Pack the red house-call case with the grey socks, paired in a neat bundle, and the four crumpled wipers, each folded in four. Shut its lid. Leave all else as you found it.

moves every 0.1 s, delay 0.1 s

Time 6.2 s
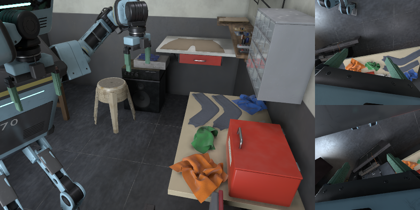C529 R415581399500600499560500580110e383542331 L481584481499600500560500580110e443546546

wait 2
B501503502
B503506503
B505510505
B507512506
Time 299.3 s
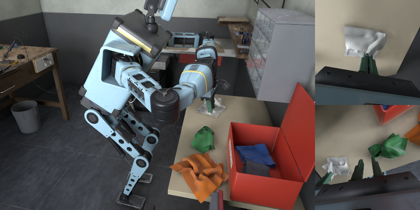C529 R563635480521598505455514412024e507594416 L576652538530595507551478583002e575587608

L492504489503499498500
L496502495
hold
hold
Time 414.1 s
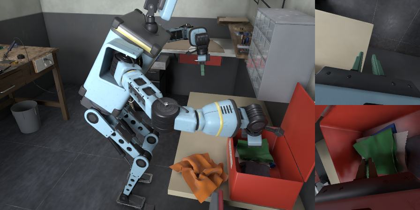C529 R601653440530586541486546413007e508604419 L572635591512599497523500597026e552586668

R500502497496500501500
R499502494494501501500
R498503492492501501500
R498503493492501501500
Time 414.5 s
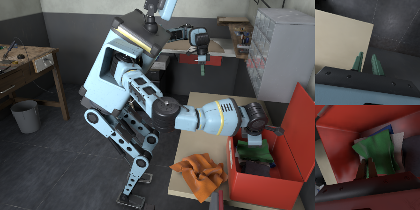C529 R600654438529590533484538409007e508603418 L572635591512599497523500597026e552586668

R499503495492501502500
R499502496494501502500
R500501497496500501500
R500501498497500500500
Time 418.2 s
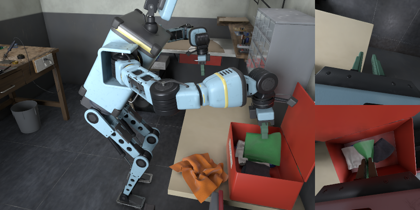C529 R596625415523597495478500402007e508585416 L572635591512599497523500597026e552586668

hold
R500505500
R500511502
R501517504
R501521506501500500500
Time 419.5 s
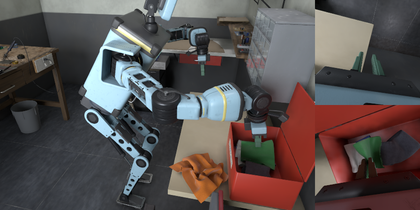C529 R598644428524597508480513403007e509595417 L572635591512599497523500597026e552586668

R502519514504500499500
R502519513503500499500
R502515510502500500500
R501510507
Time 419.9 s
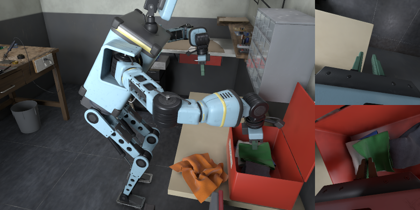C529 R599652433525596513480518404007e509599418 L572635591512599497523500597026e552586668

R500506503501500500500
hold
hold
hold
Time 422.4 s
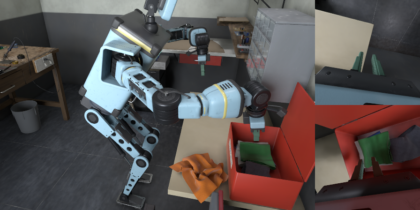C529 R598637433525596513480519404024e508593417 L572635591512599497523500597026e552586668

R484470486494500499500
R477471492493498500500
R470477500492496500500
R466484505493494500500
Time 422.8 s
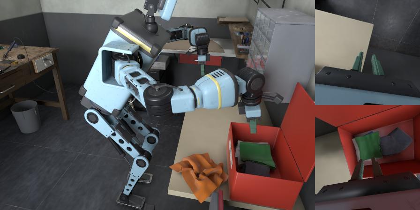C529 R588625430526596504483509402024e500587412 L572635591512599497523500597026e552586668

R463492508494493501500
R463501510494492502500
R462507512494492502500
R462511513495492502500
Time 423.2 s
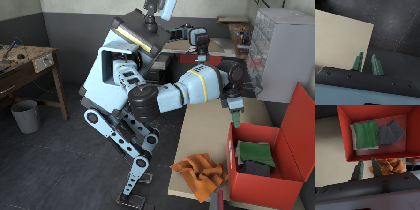C529 R572624434525597498494499400024e489586407 L572635591512599497523500597026e552586668

R464513512495491502500
R470521510498491501500
R476531508500492500500
R479535506501492499500
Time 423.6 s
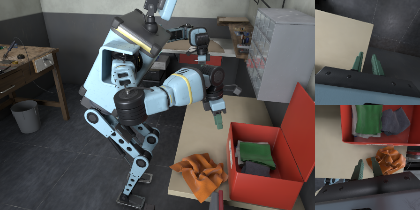C529 R559633439525597496507494400024e478588405 L572635591512599497523500597026e552586668

R481535506501492499500
R487537504501495499500
R495538501e495505500
R499532500
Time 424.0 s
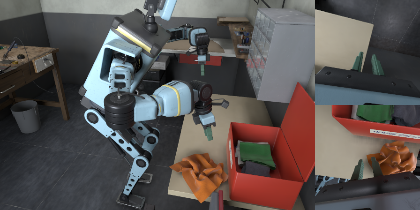C529 R553649441526597499514495401024e472591404 L572635591512599497523500597026e552586668

R500521500
R500511500
R500503500
hold
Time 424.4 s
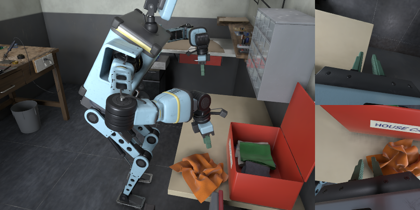C529 R553655440526597499514495401024e472592404 L572635591512599497523500597026e552585668

hold
R500504500500499500500
R499509499
R498515499500499500500
R498518498500499500500
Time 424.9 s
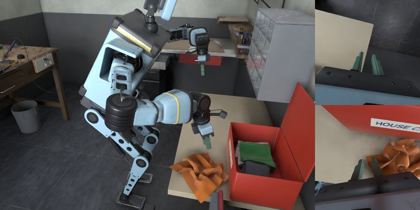C529 R553657440526597500515495401024e472593404 L572635591512599497523500597026e552585668

R499519498500499500500
R499519498500499500500
R499515499
R500510500
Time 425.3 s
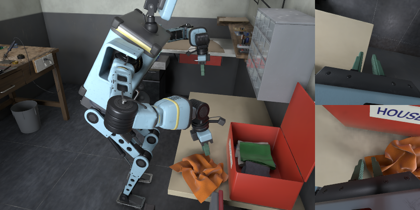C529 R552665439526597500517496402024e472595405 L572635591512599497523500597026e552586668

hold
hold
R500503500
hold
R500503500500500500476
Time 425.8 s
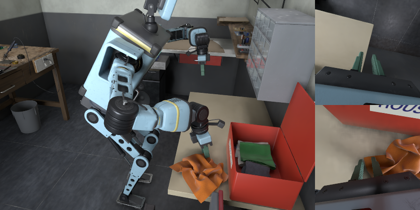C529 R553666439526597500517495402024e472596405 L572635591512599497523500597026e552585668

hold
hold
hold
hold
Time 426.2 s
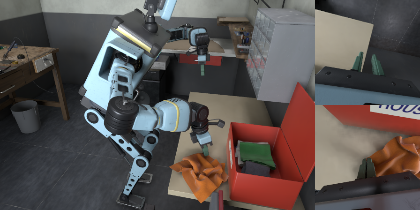C529 R553666439526596499517495402002e472596405 L572635591512599497523500597026e552586668

hold
hold
R501498506502500501500
R502494513504500501500
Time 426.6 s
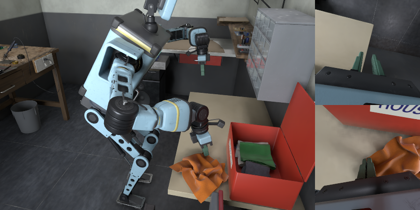C529 R553666440526597500517496402002e473596405 L572635591512599497523500597026e552586668

R505490521503501501500
R507490526502502500500
R508493530501503500500e522503504
R508495531500503499500e524503505
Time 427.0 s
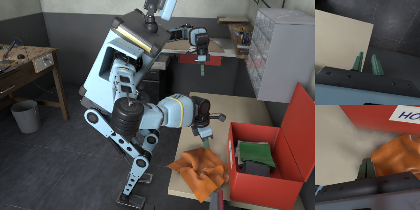C529 R556663451526597503514499401002e479597406 L572635591512599497523500597026e552586668

R508496531499503499500
R508498531499504499500
R509498531499504499500
R511499530499503499500
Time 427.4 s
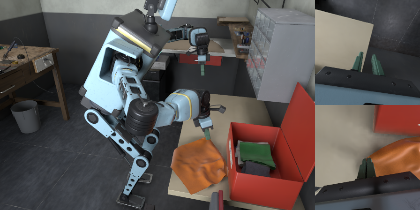C529 R559661464527596500509497400002e491600410 L572635591512599497523500597026e552586668

R513499529499503498500
R515500528500503498500
R516500528500503498500e529506517
R515500528499503498500e530505519
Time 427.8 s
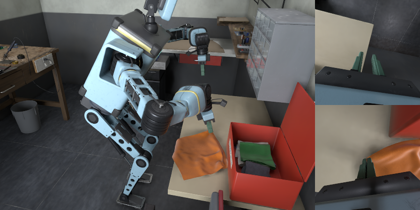C529 R566661476530595498504496400002e504604416 L572635591512599497523500597026e552586668

R516500529499503498500e529506520
R516500528500503498500
R519500527500502497500
R520501526500500497500
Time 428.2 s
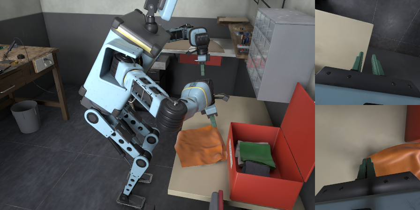C529 R573661488533594496500495400002e515607425 L572635591512599497523500597026e552586668

R522501525500500497500
R522500524501500497500
R521500525501500497500
R520500524500500497500
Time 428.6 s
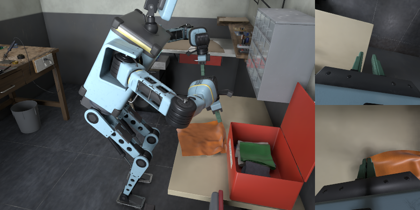C529 R583661499537593496501496400002e524609435 L572635591512599497523500597026e552586668

R516500519e515499519
R512500513500500498500e510497512
R506500507
hold
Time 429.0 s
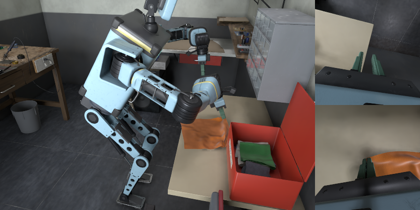C529 R588662505539592496500495400002e529609441 L572635591512599497523500597026e552586668

hold
hold
R504501505
R510501510500500499500
R515501516500500497500
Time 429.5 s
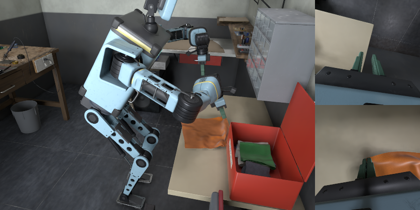C529 R590662507540592496501495400002e530609443 L572635591512599497523500597026e552586668

R519501519500500496500
R520501521500500496500
R520501521501500496500
R519502522501500496500
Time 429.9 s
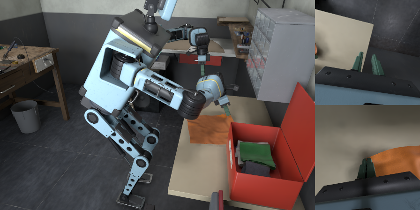C529 R599662516544589496501496400002e535610452 L572635591512599497523500597026e552586668

R518503522500501496500
R517504523500501496500
R516504522500500496500
R513503518500500497500
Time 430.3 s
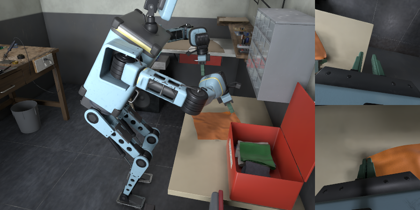C529 R606664525549587496500496400002e539612462 L572635591512599497523500597026e552586668

R509502513500500498500
R504501506
R501500502500500499500
hold
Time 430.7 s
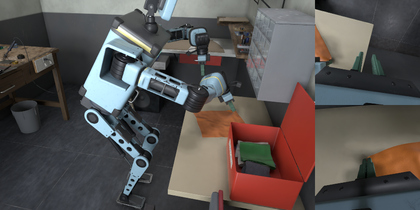C529 R609664529551586496500495400002e540612466 L572635591512599497523500597026e552586668

hold
R500498500500500500524
R499496500
R500496500
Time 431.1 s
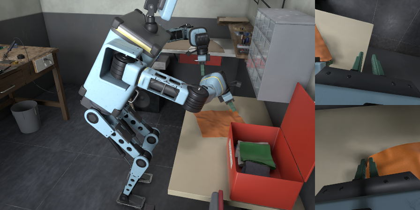C529 R609664529551586496500495400025e540612466 L572635591512599497523500597026e552586668

hold
R500500501
hold
hold
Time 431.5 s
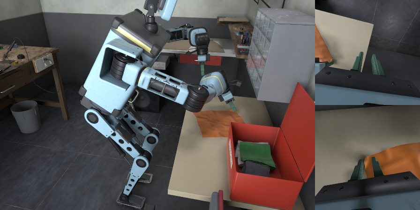C529 R609663529551586496500495400026e540612466 L572635591512599497523500597026e552586668

hold
R493494498501498501500
R486489495501495502500
R481487489499492503500
R477488484497489504500e494488473
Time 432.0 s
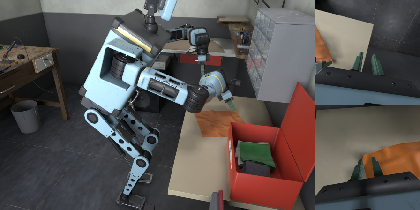C529 R604660528550587499505496400026e539610460 L572635591512599497523500597026e552586668

R477490480495488505500
R477493478494488505500
R478494477494488505500
R478493477494487505500 L500500499
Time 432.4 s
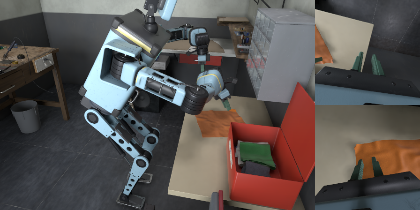C529 R594656519544590501523490403026e535605449 L572635591512599497523500597026e552586668

R477493477494487506500 L498501493500503501500
R478493477494488506500 L495502487500507501500
R479495477494488505500 L492503480501510501500
R481496479494487505500 L490504475501513501500
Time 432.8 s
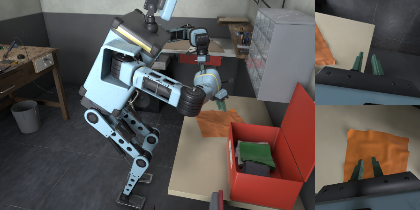C529 R585653509537593500541484410026e530601439 L570635587511599496529500596026e555586664

R484496481496487505500 L490504473501514501500
R486497482497487505500 L490504473500514501500
R486498482497487505500e488489483 L490504473500515501500
R486499483497487505500e489490485 L490505473501515502500
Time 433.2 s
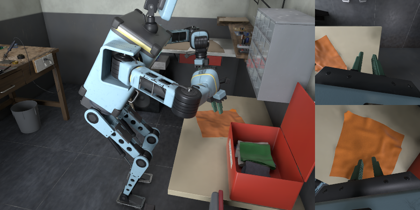C529 R578652501530596501559483421026e525597432 L566637575509600495548500588026e563588653

R486498483497487505500 L490505474501514502500e515500473
R486498483497486505500 L490506474500514501500e513500474
R487498482497486505500 L491506474500514501500
R486499483498487505500 L491508475501514501500
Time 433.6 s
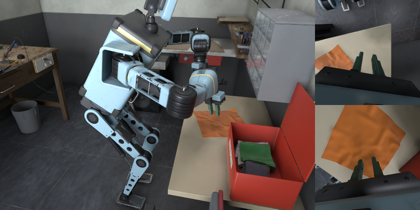C529 R571651494522597502575484436026e520594426 L562640564505600495566500575026e569589642

R486498483498487505500 L492508475501514501500
R487498482497486505500 L492509475501514501500
R487498482497486505500 L492509476500514501500
R487499483497487505500 L491508476500514502500
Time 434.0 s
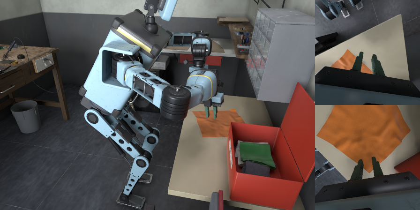C529 R565650486514599502588489453026e514593421 L558643553503600496580500559026e572591630

R489502485497487504500 L491507475501514501500
R491506486498486503500 L492508475501514501500
R491507486498486502500 L493511476501514500500
R492507487498486502500 L495514477502514499500e502503471
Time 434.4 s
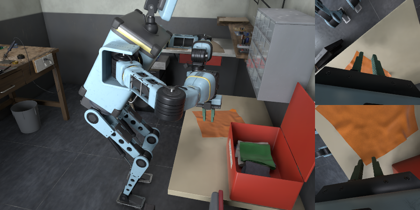C529 R561651480508600501596492473026e509593417 L554647543500600497591501541026e574594618

R492507487498485502500 L496516477502514497500e501502470
R493507487499486502500 L497516478502513496500
R494506490499489501500 L497514483502510497500
R496504493499493501500 L499510488502507498500
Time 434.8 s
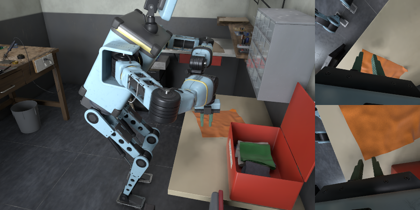C529 R557654474505600501600495493026e505593415 L552654533504600500597496522026e574595606

hold
R500501499500499500500 L500501499500501499500
R500500500
hold
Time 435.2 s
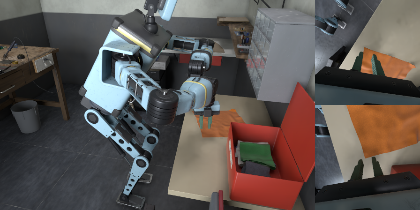C529 R557655473505600500600495498026e505593415 L552655531505600501598495518026e574596604

R500500500 L500501500
R500504501 L500505499
R500509501500499500500 L500509498500499500500
R499515502 L499514498
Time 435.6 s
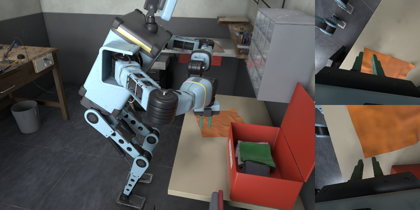C529 R557656473505600500600495498026e505594415 L552657531506600501598494518026e574597603

R500518502500499500500 L499517497500499500500
R500519502500499500500e503506503 L499519498500499500500
R500518501500499500500e502504502 L500519499
R500515500 L500515500
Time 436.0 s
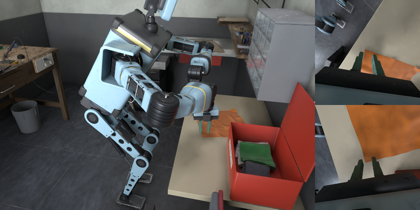C529 R557664474505600500600495500026e506596416 L552664530505600501598494519026e573601602

R500510500 L500510500
hold
R500502500 L500502500
hold
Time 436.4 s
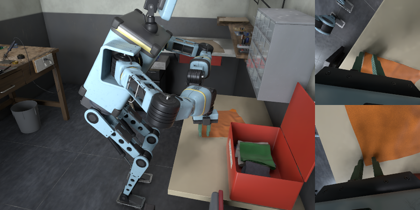C529 R557667474505600500600495500026e506597416 L552667530505600501598494519025e573603602

hold
R500502500500500500474 L500502500500499500474
hold
L501502500500500500500
hold
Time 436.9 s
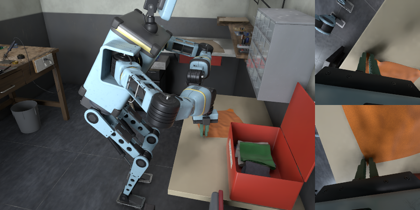C529 R557667474505600500600495500002e506597416 L552667530505600501598494520002e573603602

hold
hold
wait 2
R497496503500501503500 L500495504500501502500
R494488507501501505500 L500487508499503504500
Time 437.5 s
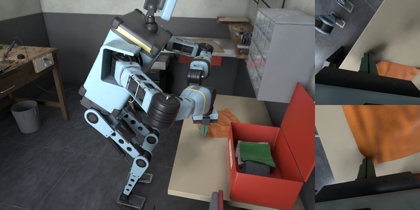C529 R556666474504600500600496500002e506597416 L552667530504600501598496519002e573602603

R492478512501502506500 L500478511498504507500
R490472515501502508500 L499472514497506508500
R489470517500503507500 L498471516498507506500e503484523
R488472517500503504500 L497472517499507504500
